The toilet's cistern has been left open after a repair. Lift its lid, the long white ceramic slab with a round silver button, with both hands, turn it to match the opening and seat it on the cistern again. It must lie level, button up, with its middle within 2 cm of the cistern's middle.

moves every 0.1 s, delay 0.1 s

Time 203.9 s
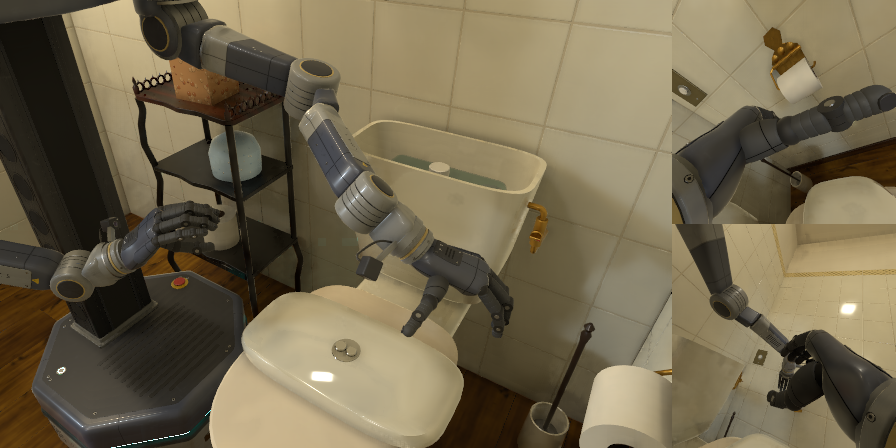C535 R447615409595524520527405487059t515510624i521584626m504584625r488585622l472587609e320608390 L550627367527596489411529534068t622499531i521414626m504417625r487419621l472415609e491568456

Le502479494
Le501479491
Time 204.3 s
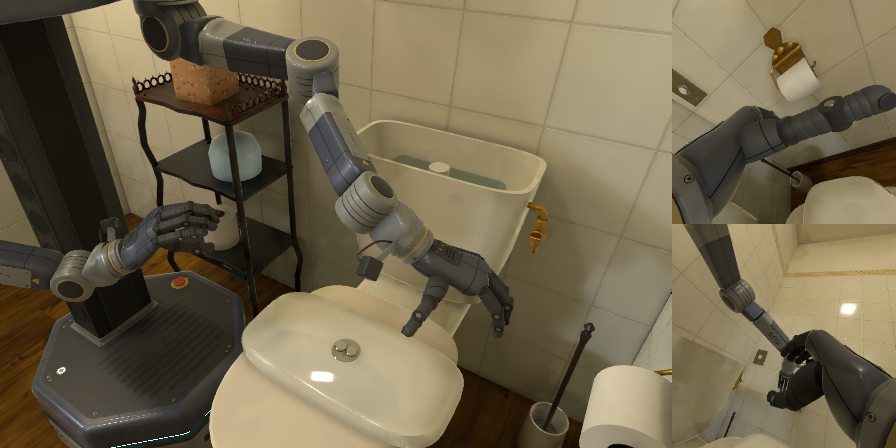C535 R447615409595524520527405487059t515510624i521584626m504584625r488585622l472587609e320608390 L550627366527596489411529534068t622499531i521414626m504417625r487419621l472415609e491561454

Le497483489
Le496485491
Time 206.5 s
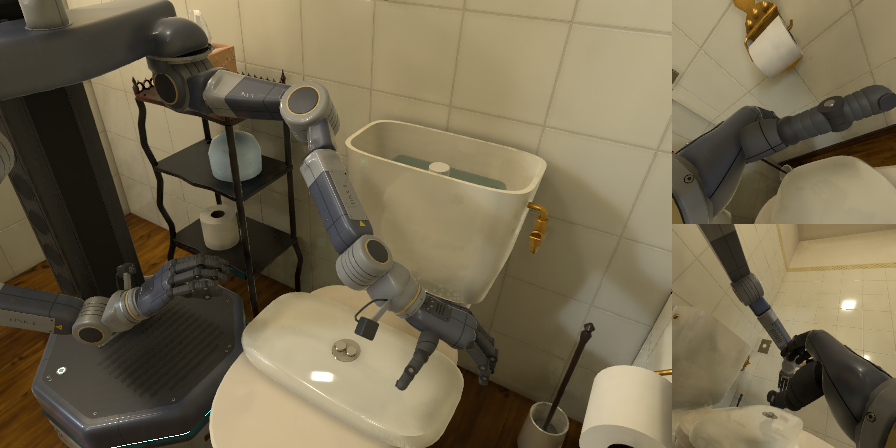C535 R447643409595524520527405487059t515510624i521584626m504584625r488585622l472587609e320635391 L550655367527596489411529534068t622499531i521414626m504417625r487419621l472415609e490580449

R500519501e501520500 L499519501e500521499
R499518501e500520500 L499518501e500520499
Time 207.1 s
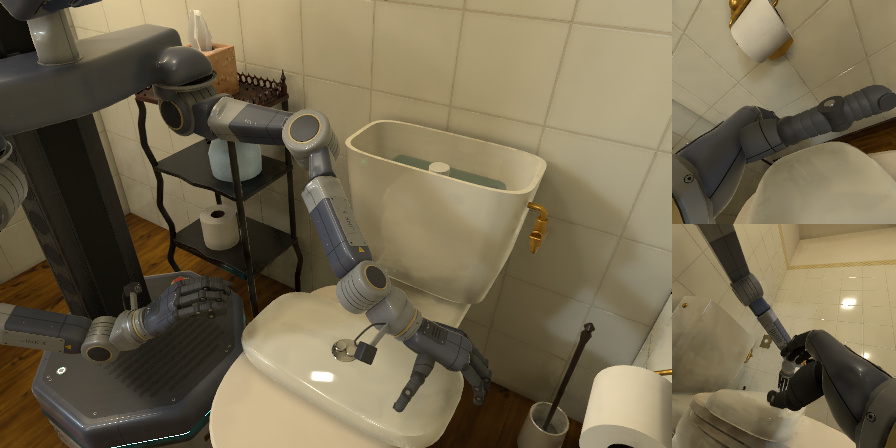C535 R447656409595524521527404487059t515510624i521584626m504584625r488585622l472587609e320648391 L550667366527596489411529534068t622499531i521414626m504417625r487419621l472415609e490593450

hold
L499500501
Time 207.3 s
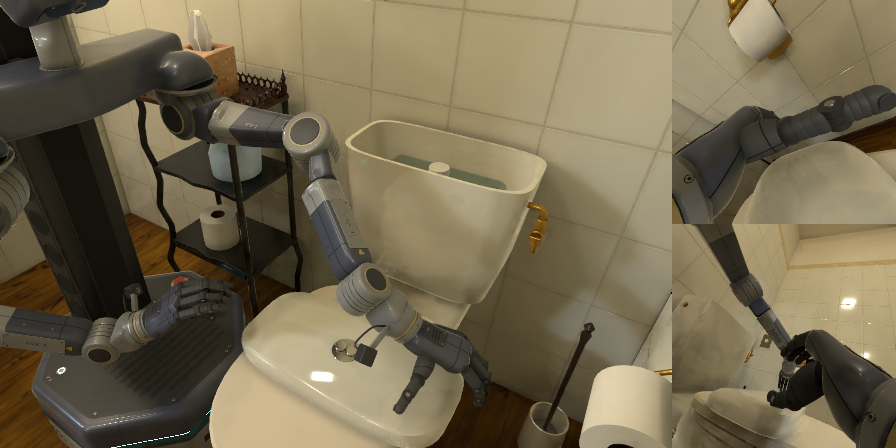C535 R447656409595524520527404487059t515510624i521584626m504584625r488585622l472587609e320649391 L550668366527596489411529534068t622499531i521414626m504417625r487419621l472415609e490593450

hold
hold
R501508501 L500504501
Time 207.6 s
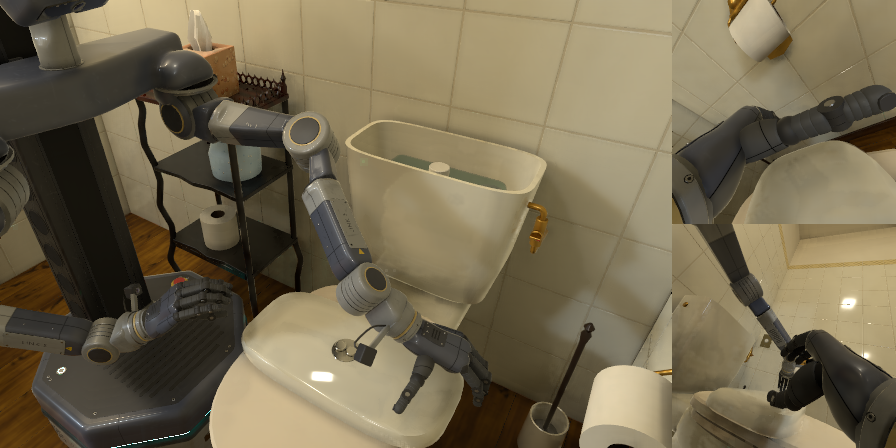C535 R447656409595524520527405487059t515510624i521584626m504584625r488585622l472587609e320649391 L550668366527596489411529534068t622499531i521414626m504417625r487419621l472415609e490593450

R503517502 L500509501e500513500
R504525502 L501514501e499517499
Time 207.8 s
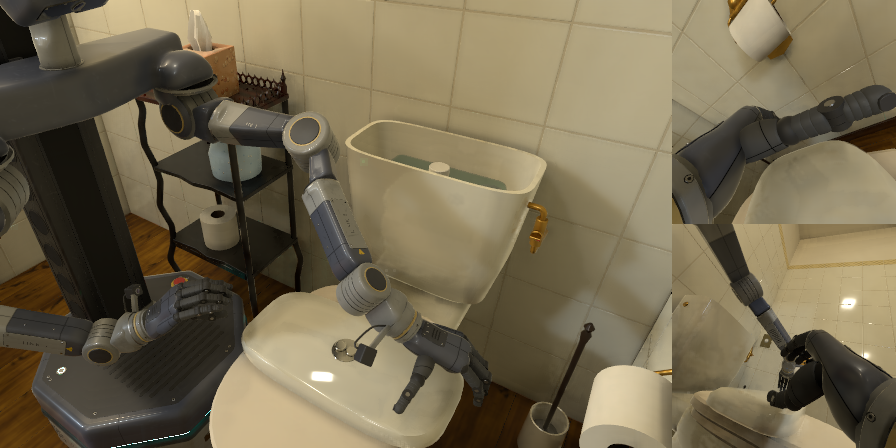C535 R448659409595524520527405487059t515510624i521584626m504584625r488585622l472587609e321650391 L550669367527596489411529534068t622499531i521414626m504417625r487419621l472415609e490596450

R505530502 L502516502e498517497
R507530502 L501517501
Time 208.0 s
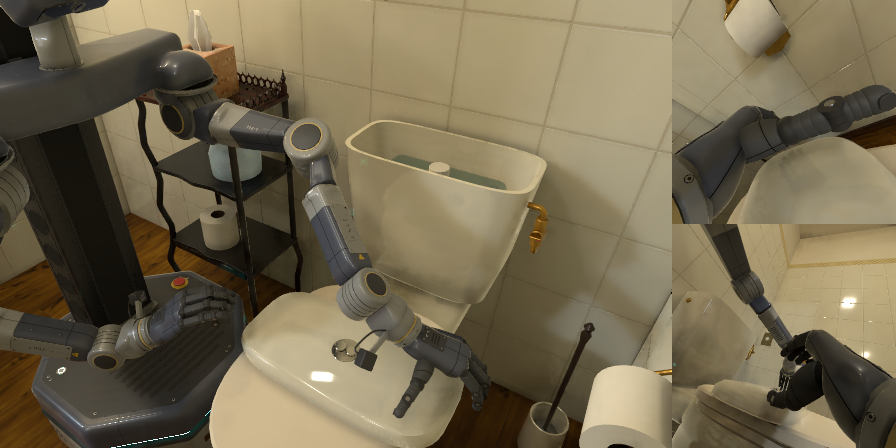C535 R448663409595524520527405487059t515510624i521584626m504584625r488585622l472587609e322651391 L550672367527596489411529534068t622499531i521414626m504417625r487419621l472415609e490597450

R510527502 L501517501
R513519502 L502516500
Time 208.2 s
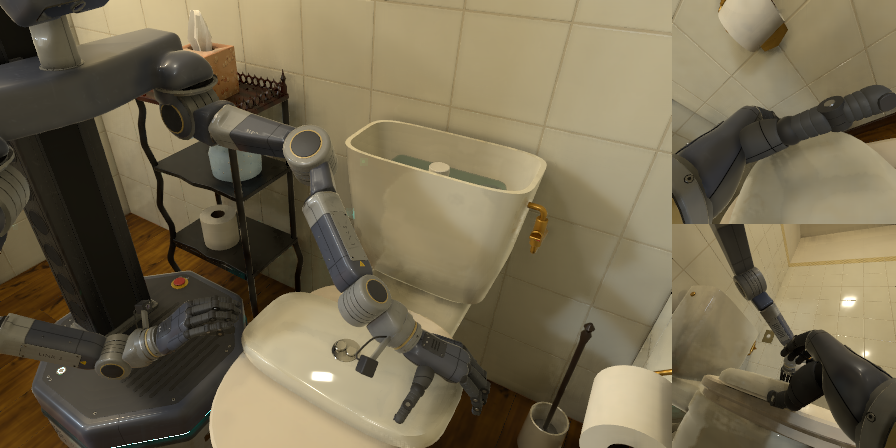C535 R450670410595524520527404487059t515510624i521584626m504584625r488585622l472587609e326654392 L551676367527596489411529534068t622499531i521414626m504417625r487419621l472415609e489601449

R516511502 L502514500
R518506502 L501513499
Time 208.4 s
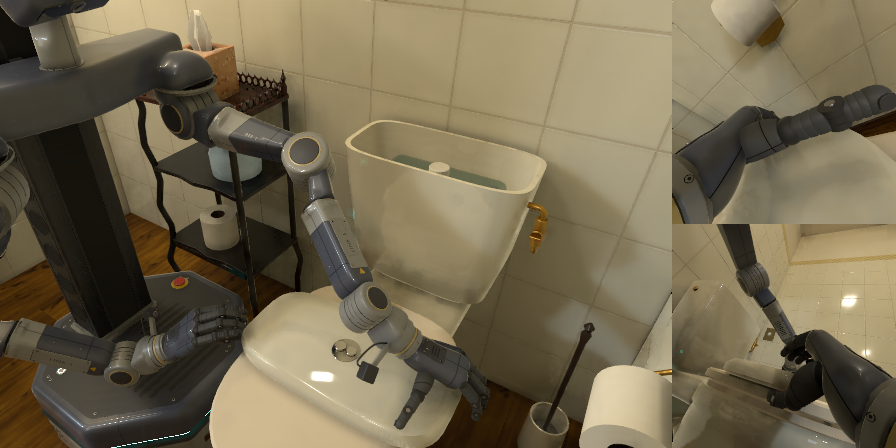C535 R453674410595524520526404487059t515510624i521584626m504584625r488585622l472587609e330656392 L551679367527596489411529534068t622499531i521414626m504417625r487419621l472415609e488604448

R518503502 L502511499
R515502502 L501509499
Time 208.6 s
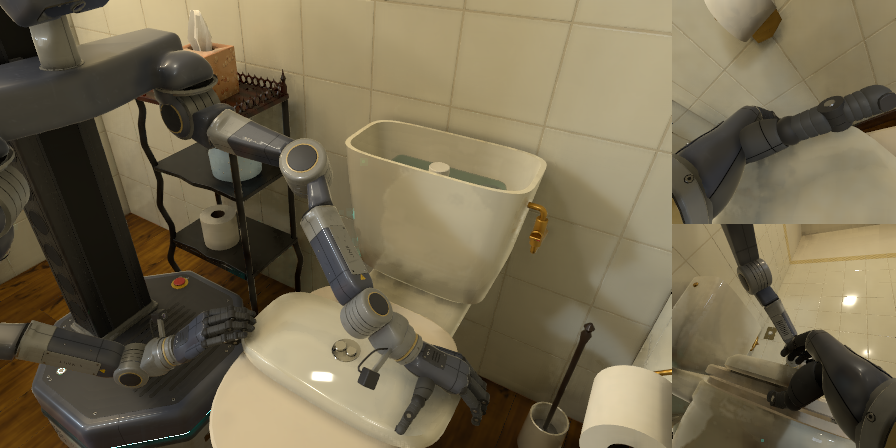C535 R457676411595524521527404487059t515510624i521584626m504584625r488585622l472587609e334659393 L552682367527596489411529534068t622499531i521414626m504417625r487419621l472415609e487606447

R510501501 L500506500
R505500501 L500503500
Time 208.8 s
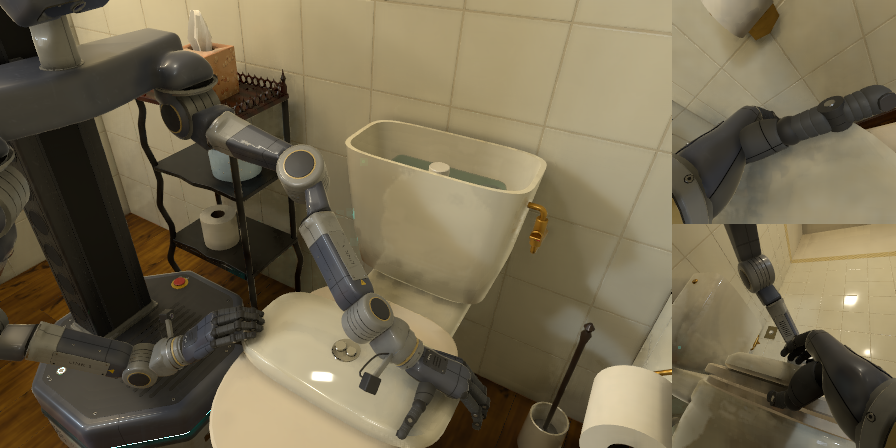C535 R461676411595524521527404487059t515510624i521584626m504584625r488585622l472587609e337660393 L552685366527596489411529534068t622499531i521414626m504417625r487419621l472415609e485608446

hold
hold
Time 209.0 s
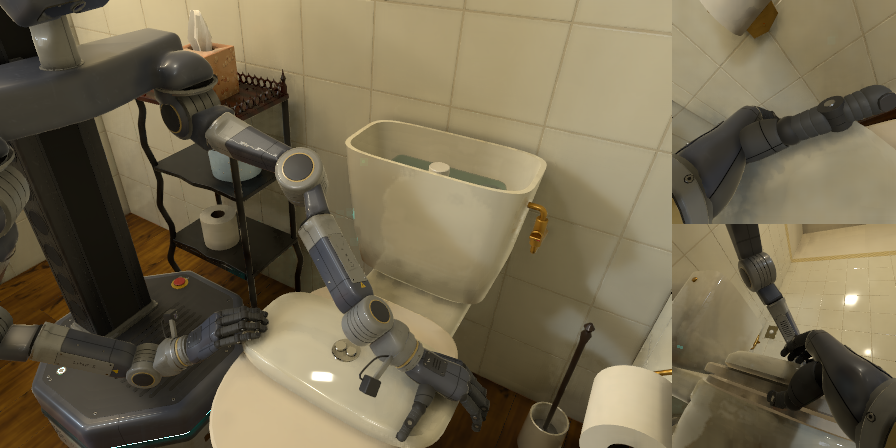C535 R462676411595524521527404487059t515510624i521584626m504584625r488585622l472587609e338661394 L552686366527596489411529534068t622499531i521414626m504417625r487419621l472415609e485609445

hold
R500499500t500505500i500496500m500495500r500495500l500495500
R500498500
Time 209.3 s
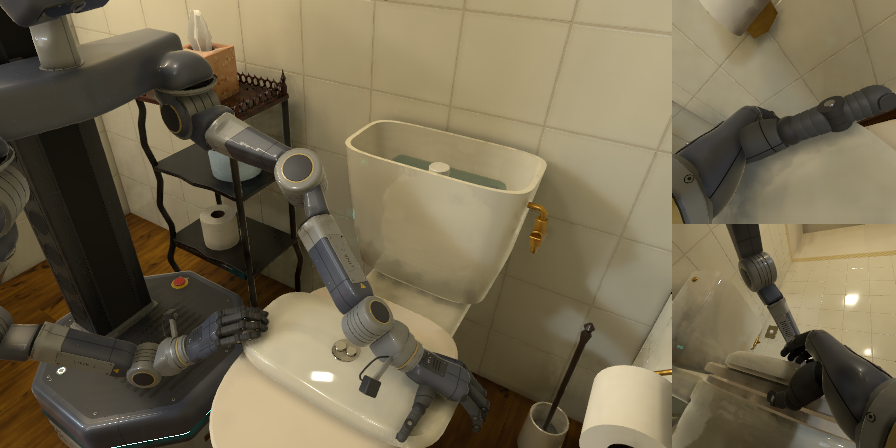C535 R462676411595524520527405487058t515510624i521584626m504584625r488584622l473586609e338660394 L552686366527596489411529534068t622499531i521414626m504417625r487419621l472415609e485609445

Rt500505500i500495500m500495500r500495500l500495500
R499499500t500504500i500495500m500495500r500495500l500495500
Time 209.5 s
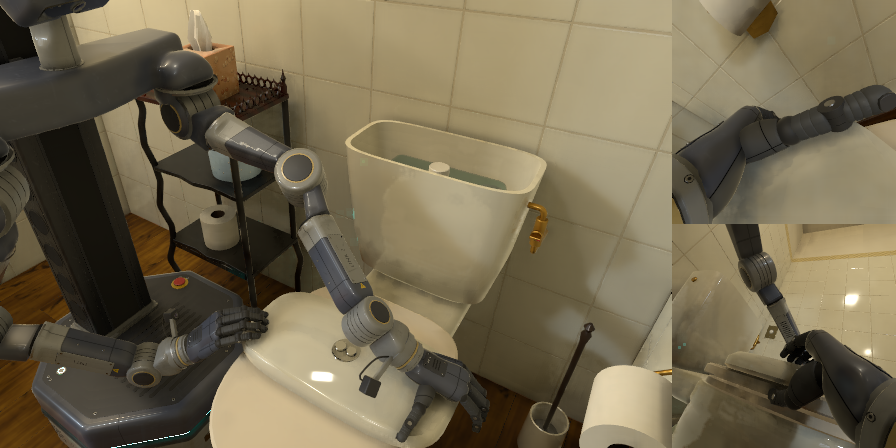C535 R462676411595524520527405487052t515514624i521581626m504580625r488581622l473582609e338660394 L552686366527596489411529534068t622499531i521414626m504417625r487419621l472415609e485609445

Rt500504500i500495500m500495500r500495500l500495500
Rt500504500i500495500m500495500r500495500l500495500
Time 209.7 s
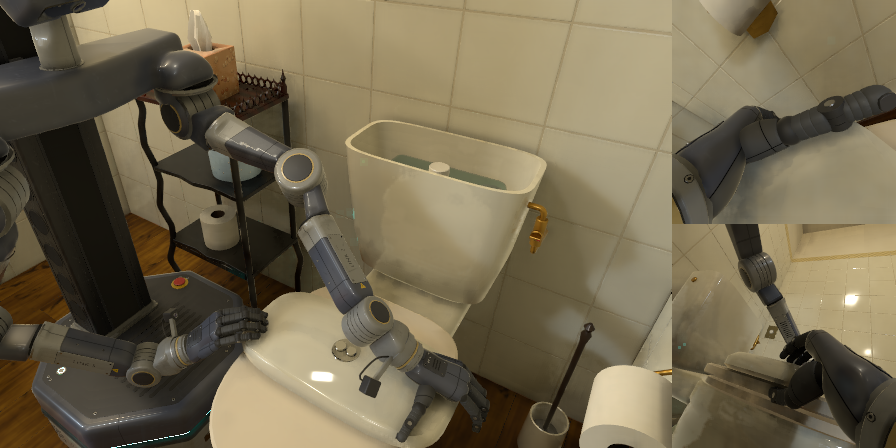C535 R462676411595524520527404487046t515516624i521577626m504577625r488579622l473579609e338660394 L552686366527596489411529534068t622499531i521414626m504417625r487419621l472415609e485609445

Rt500504500i500495500m500495500r500501500l500495500
Rt500504500i500494500m500500499r500501500l500495500
